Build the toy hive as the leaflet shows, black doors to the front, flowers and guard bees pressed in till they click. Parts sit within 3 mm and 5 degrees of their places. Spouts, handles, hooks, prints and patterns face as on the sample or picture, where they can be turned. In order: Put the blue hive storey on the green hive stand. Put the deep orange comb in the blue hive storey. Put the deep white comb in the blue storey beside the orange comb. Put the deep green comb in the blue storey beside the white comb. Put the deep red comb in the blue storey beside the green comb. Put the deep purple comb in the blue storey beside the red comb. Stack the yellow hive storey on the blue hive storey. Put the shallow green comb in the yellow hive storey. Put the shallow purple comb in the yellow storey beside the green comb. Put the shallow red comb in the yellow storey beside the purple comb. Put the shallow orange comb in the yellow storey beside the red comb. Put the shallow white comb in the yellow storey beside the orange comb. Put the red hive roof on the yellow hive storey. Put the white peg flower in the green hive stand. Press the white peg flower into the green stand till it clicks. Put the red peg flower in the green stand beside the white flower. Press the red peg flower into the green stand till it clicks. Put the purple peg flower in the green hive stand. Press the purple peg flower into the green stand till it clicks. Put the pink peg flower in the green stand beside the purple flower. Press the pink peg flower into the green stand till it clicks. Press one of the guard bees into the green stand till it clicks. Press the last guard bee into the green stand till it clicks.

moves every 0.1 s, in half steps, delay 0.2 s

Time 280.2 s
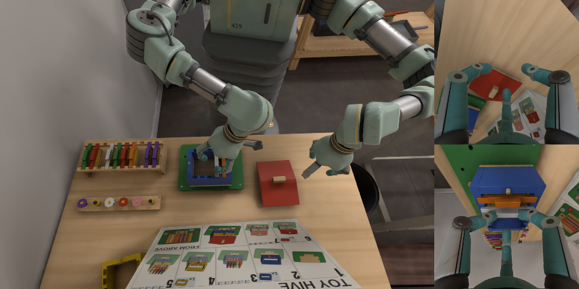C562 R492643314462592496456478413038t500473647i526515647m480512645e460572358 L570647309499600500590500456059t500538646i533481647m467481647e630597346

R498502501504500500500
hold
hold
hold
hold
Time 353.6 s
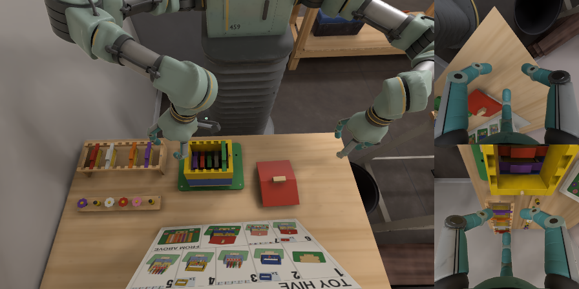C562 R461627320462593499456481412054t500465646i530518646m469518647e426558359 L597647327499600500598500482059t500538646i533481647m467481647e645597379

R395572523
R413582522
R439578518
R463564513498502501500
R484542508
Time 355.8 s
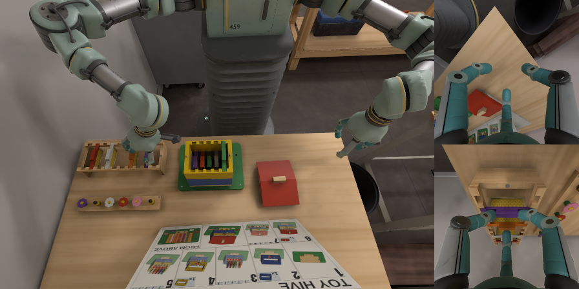C562 R434651325462593499456481412041t500472647i525516648m476514647e406572369 L597647327500600500598500482059t500538646i533481647m467481647e645597379

hold
Rt500506499i493494498m505497499
hold
hold
hold
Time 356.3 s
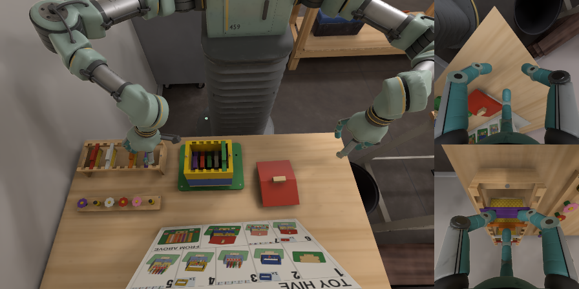C562 R434651325462593499456481412037t500472646i525515647m481511645e406572369 L597647327500600500598500482059t500538646i533481647m467481647e645597379

R498492501
R498480501
R498456501
R503424501t500504499i495495498m498501500
R520404498
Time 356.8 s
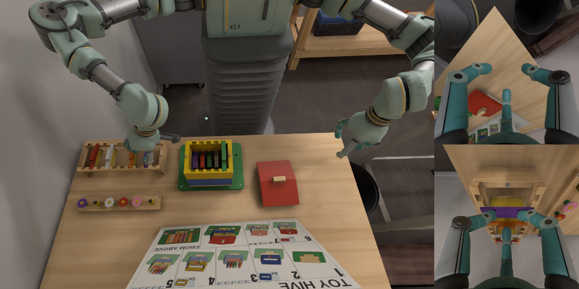C562 R434650325462593499456481412035t500472647i524515647m483510645e406572369 L597647327500600500598500482059t500538646i533481647m467481647e645597379

R548396495i496494498e536446486
R576404487e556450469
R599414482
R610424481
R616428479
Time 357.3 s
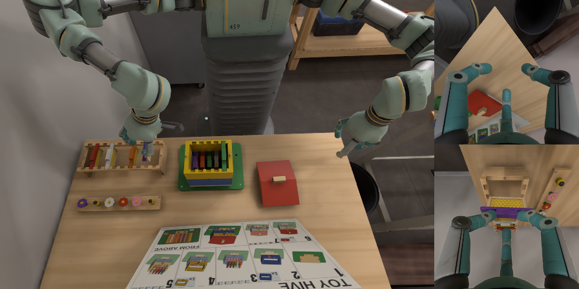C562 R441633324462593499456481412036t500472647i524516647m481511645e410562369 L597647327500600500598500482059t500538646i533481647m467481647e645597379

R617432481
R619434480
R621442481
R626458480i497493498
R625476479
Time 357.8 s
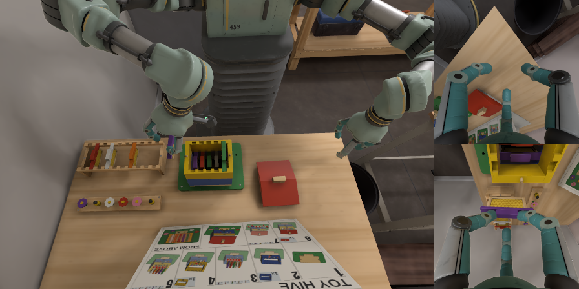C562 R464619319462592499456481412036t500472647i524516647m481511645e427553360 L597647327500600500598500482059t500538646i533481647m467481647e645597379

R623498480e614514457
R606510483
R579514488
R549510492
R524504497499502498500
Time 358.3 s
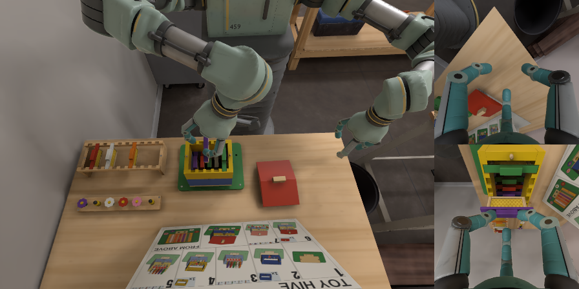C562 R486616315462592499456481412036t500471647i525515647m481511645e450551353 L597647327500600500598500482059t500538646i533481647m467481647e645597379

hold
hold
hold
R497512502500498500500
R497526502
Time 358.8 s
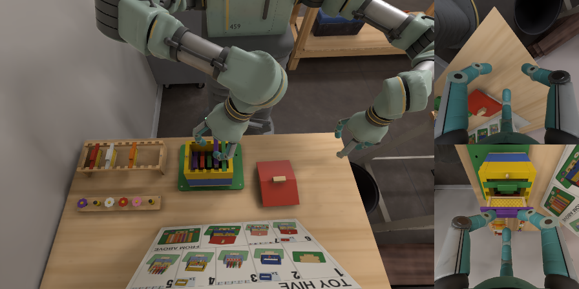C562 R493618314462593499455481413036t500471647i525515647m481511645e456553351 L597647327500600500598500482059t500538646i533481647m467481647e645597379

R497544502499498503500
R496552500497500502500
R497550502492500502500
R498540504491500501500
R498526504
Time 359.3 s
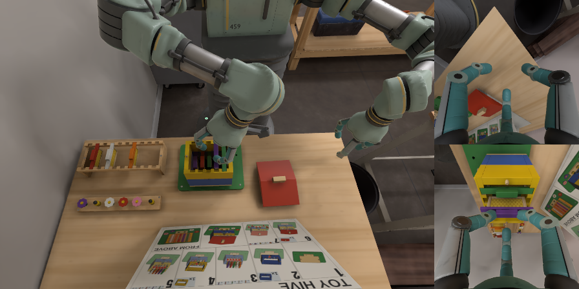C562 R493624314461592498456480413036t500472647i525515647m481511645e456556350 L597647327499600500598500482059t500538646i533481647m467481647e645597379

R498516504
R499508505497500499500
R499502505
R499500505500500500500
R498500504503500501500
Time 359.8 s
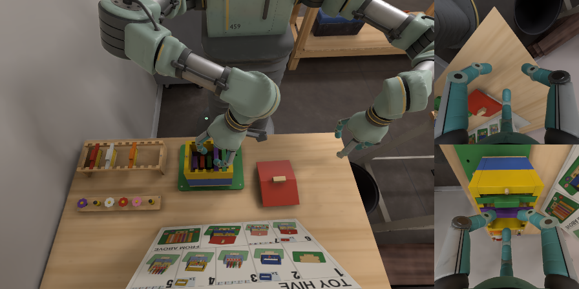C562 R493629314461592495456476413036t500471647i525515647m481511645e454560349 L597647327499600500598500482059t500538646i533481647m467481647e645597379

R498502504504500500500
R498502501504500500500
R498502501504500500500
R498502501504500500500
R498502501504500500500
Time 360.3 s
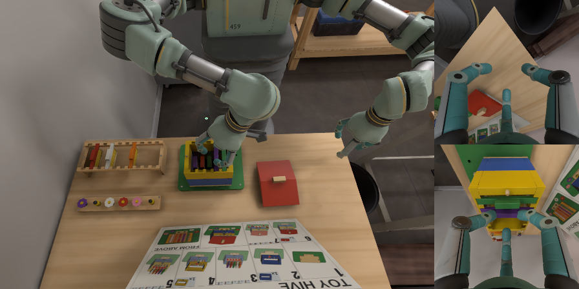C562 R493630314461592496456478413036t500472647i525515647m481511645e455560348 L597647327499600500598500482059t500538646i533481647m467481647e645597379

R498502501504500500500
hold
hold
hold
Rt500503499i497496499
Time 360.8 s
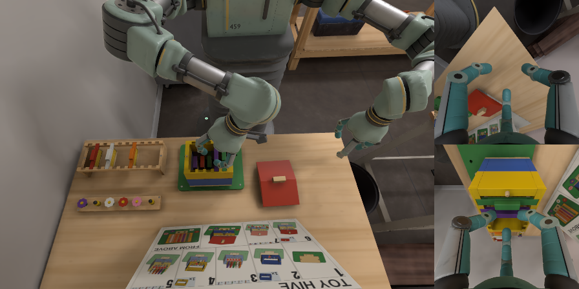C562 R493631314461592499456480412036t500472647i525515647m481511645e456561348 L597647327499600500598500482059t500538646i533481647m467481647e645597379

Rt500501500i499499500
Rt500499500i501500500
Rt500497500i502501500m498501500
Rt500496500i504501500m496502500
Rt500495500i505502500m495503500
Rt500492500i507503500m492505501
Rt500492500m492505501
Rt500493500i506502499m494504501
Rt500495501i505501500m496502501
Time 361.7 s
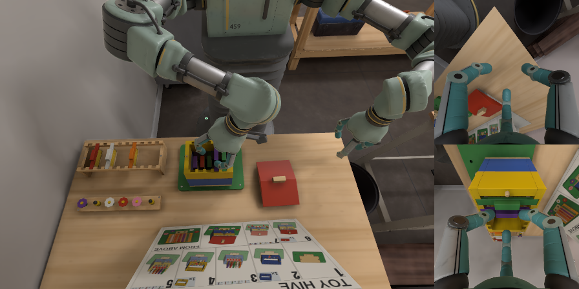C562 R493631314461592499456481412047t500467646i528518647m475514645e456561348 L597647327499600500598500482059t500538646i533481647m467481647e645597379

R497498502i505500500
R497486502t500499500i500499500m501499500
R489472502t500504499i495496499m505497499
R465458504t500505499i493496499
R433452510
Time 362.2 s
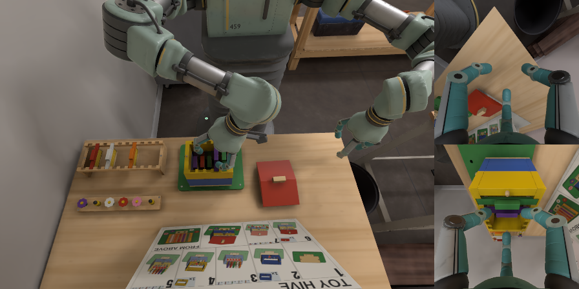C562 R493630314461592500456481412057t500462647i532518646m470517646e456561348 L597647327499600500598500482059t500538646i533481647m467481647e645597379

R399462514t500500501i502501501m496502501e418478526
R375478517m495503501e396490532
R362494515
R358502515
R359510517
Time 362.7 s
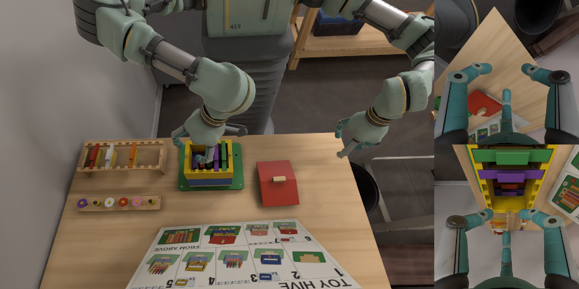C562 R480623315461592499456481412050t500465647i528516646m472516646e444556352 L597647327499600500598501482059t500538646i533481647m467481647e645597379

R360518519
R361526518
R361532518
R363536517500500500500
R363536517e413538557
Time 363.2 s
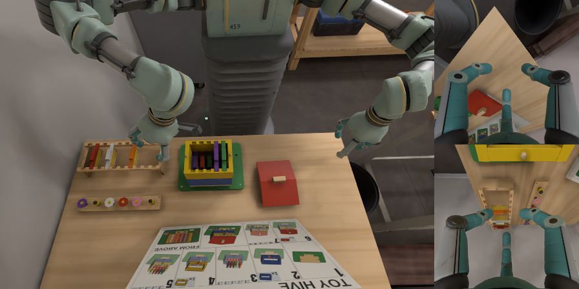C562 R450627318461592499456481412053t500465647i530517646m470517646e422557362 L597647327499600500598500482059t500538646i533481647m467481647e645597379

R363536517499500498500
R363536517
R363536517
R365536516500500500500
R363536517
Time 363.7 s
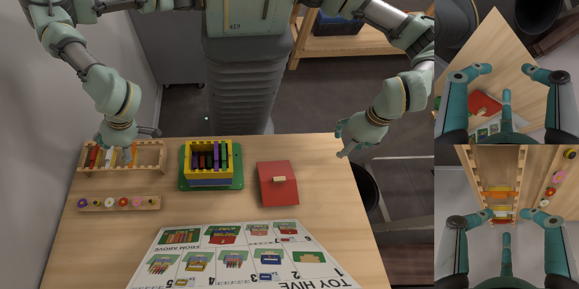C562 R422634321462593499456481412053t500465647i530517646m470517646e404563374 L597647327500600500598500482059t500538646i533481647m467481647e645597379

R366538518
R375538517
R390540515
R423538511
R453536507
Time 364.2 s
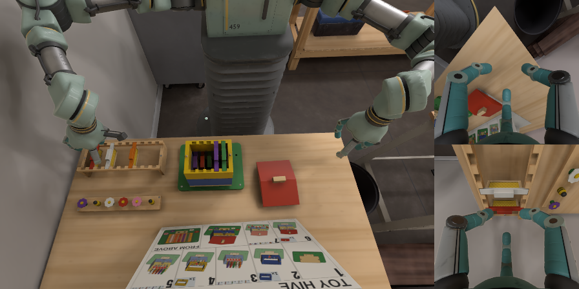C562 R396642323462593499456481412053t500465647i530517646m470517646e392570386 L597647327500600500598500482059t500538646i533481647m467481647e645597379

R481524504
hold
R499502503
hold
hold
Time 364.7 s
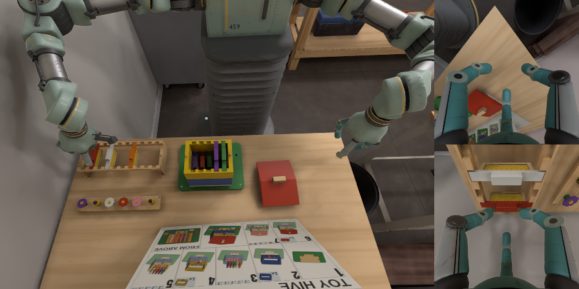C562 R388648324462593499456481412053t500465647i530517646m470517646e389574389 L597647327500600500598500482059t500538646i533481647m467481647e645597379

R502502503
R504508502
R504514502
R505516504499500498500
hold
hold
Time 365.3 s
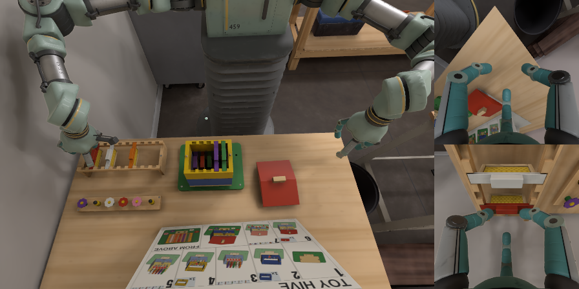C562 R388650324462592499456481412053t500465647i530517646m470517646e389575389 L597647327500600500598500482059t500538646i533481647m467481647e645597379

hold
R501500502t500504500i497498500m503498500
Rt500512500i490494500m510494500
hold
Rt500504500i499500500m504498500
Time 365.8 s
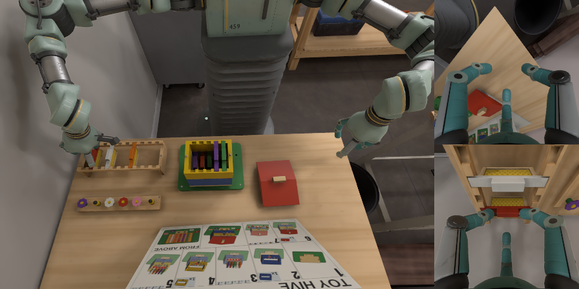C562 R389651324463593499456481412052t500467646i530517646m470517646e389575389 L597647327500600500598500482059t500538646i533481647m467481647e645597379

Rt500501498i497497498m501500499
Rt500501498i496496497m500500498
Rt500506498i492494497m504497498
hold
hold
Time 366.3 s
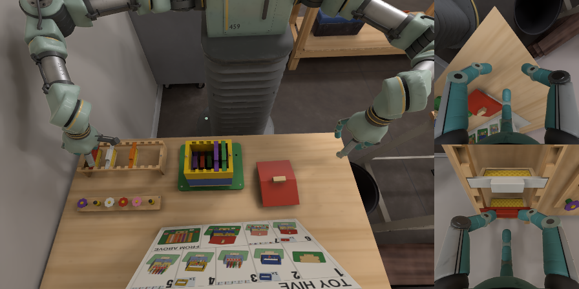C562 R389651324463593499456481412039t500472646i526515646m478513645e389576389 L597647327500600500598500482059t500538646i533481647m467481647e645597379

hold
R498496501
R498484501
R501468502
R504436502
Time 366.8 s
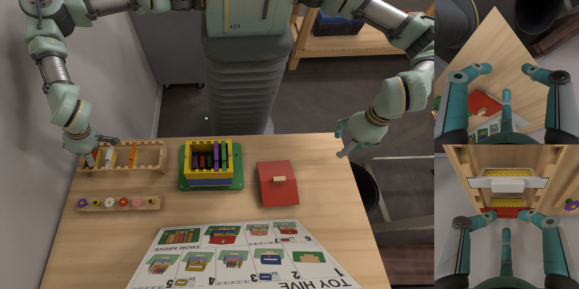C562 R389651324463593499456481412036t500473646i525516646m482510644e389575389 L597647327500600500598500482059t500538646i533481647m467481647e645597379

R513410502
R543404498t500504499i496493499m499501501
R579414495
R609434491
R626448488
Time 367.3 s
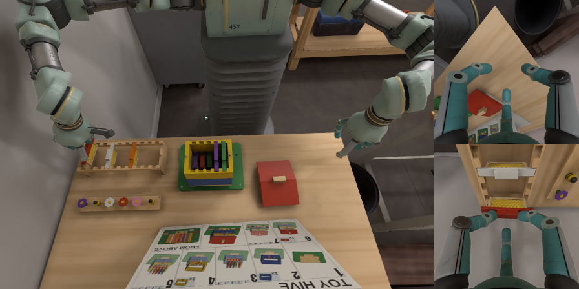C562 R392638324463593499456481412036t500473647i524516647m481510645e389570390 L597647327500600500598500482059t500538646i533481647m467481647e645597379

R633456488
R635458489
R635460489
R635462489
R635462489
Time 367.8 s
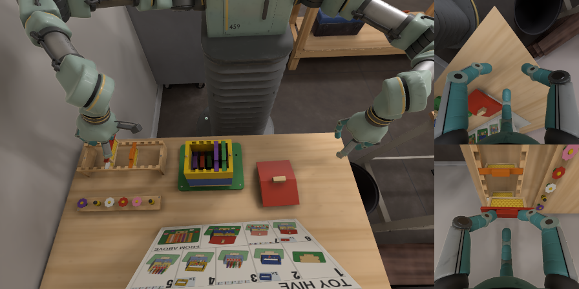C562 R413629322463593499456481412037t500472647i525516647m481511645e398562381 L597647327500600500598500482059t500538646i533481647m467481647e645597379

R637462488
R637462488
R635464489
R635470489e598486439
R635476489e604492440
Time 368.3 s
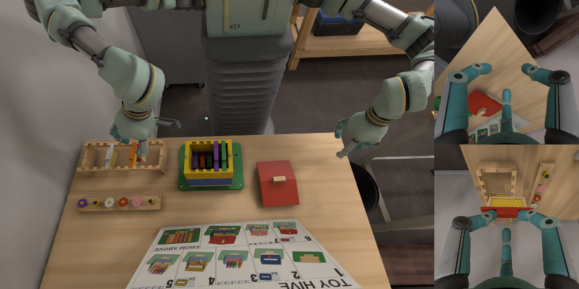C562 R443621318462593499456481412037t500472647i525516647m481511645e413555369 L597647327500600500598500482059t500538646i533481647m467481647e645597379

R637482488e609498441
R637488488
R634492490
R625496490
R601496493
